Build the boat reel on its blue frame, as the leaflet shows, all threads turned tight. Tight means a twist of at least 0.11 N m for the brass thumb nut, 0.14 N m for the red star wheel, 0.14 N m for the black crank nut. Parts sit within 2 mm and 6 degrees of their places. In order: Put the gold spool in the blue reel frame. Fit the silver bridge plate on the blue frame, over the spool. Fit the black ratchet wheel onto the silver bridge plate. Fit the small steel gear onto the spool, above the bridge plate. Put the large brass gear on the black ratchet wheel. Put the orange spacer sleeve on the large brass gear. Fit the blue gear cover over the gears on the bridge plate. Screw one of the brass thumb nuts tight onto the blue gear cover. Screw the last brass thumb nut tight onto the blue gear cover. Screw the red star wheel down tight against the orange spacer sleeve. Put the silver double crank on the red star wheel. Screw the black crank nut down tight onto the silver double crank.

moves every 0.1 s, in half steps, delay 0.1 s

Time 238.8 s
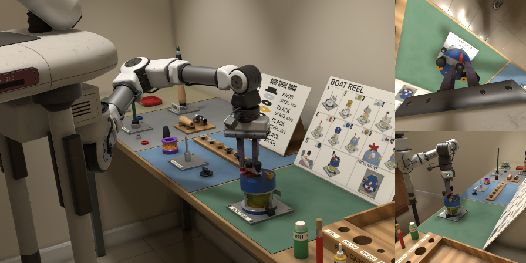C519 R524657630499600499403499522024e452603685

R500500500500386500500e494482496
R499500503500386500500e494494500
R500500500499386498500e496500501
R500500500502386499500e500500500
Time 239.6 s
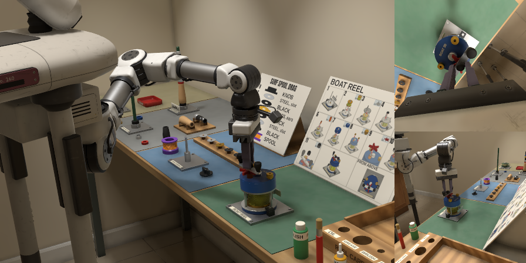C519 R523656630499600499477499403024e451597683

R500500500500384500500e500500500
R500500500502384499500e496496501
R500500500502386499500e503506501
R500500500502386499500
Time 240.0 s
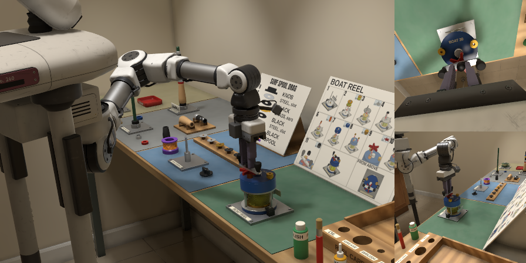C519 R523656630499600500561500421024e451598683

R500500500500386500500e501506502
R500500500502386499500e499502503
R500500500500386500500e503506501
R501500502502386499500e500500500
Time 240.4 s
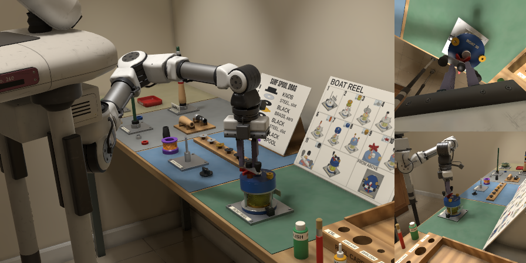C519 R523656630499600500597500477024e451598684

R500500500500408500500
R500500500500450500500
hold
hold
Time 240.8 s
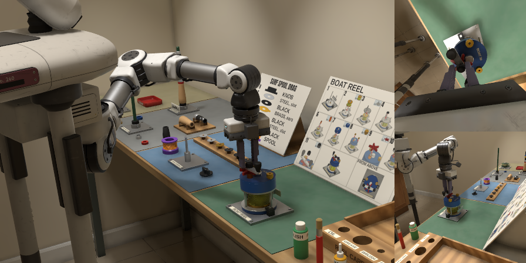C519 R523656630499600499596501528024e451597683

R500500500500502500476
hold
hold
hold
